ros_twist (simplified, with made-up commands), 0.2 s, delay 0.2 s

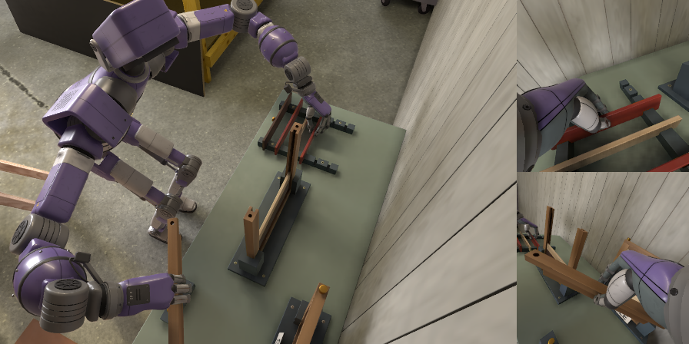R 473 -500 1028, 14 31 -94, 89 39 26, 18, tips 16 29 125, 22 62 126, 4 62 125, -13 64 121. L 634 195 792, 1 -35 -93, -99 11 -5, 3, tips 15 -37 125, 22 -56 126, 4 -56 126, -12 -58 122. Base. Camera 713 -639 1818, -17 50 -85, 95 32 0

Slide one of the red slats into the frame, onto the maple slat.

right_twist: {linear: {x: 0.000, y: 0.000, z: 0.000}, angular: {x: 0.00, y: 0.00, z: 0.00}}
right_gripper: {position: 0.003}
right_thumb: {thumb_x: 0.000, thumb_y: 0.000, thumb_z: 0.000}
right_index: {index_x: 0.000, index_y: 0.000, index_z: 0.000}
right_middle: {middle_x: 0.000, middle_y: 0.000, middle_z: 0.000}
right_ring: {ring_x: 0.000, ring_y: 0.000, ring_z: 0.000}
left_twist: {linear: {x: 0.002, y: -0.002, z: 0.177}, angular: {x: 0.00, y: 0.00, z: 0.00}}
left_gripper: {position: 0.000}
left_thumb: {thumb_x: -0.003, thumb_y: -0.020, thumb_z: -0.005}
left_index: {index_x: 0.001, index_y: 0.010, index_z: -0.005}
left_middle: {middle_x: 0.000, middle_y: 0.005, middle_z: -0.005}
left_ring: {ring_x: 0.000, ring_y: 0.000, ring_z: 0.000}
cmd_vel: {linear: {x: 0.000, y: 0.000}, angular: {z: 0.00}}
